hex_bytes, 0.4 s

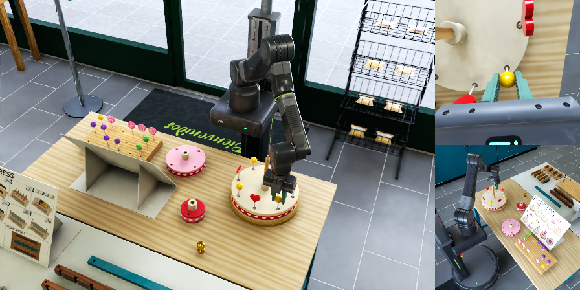R 220 1227 1111, 4 100 -1, 90 -4 -44, 27. Base. Camera 1346, -1 65 76, 100 1 0

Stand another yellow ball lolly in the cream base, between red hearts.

800800800800800800A38800800800
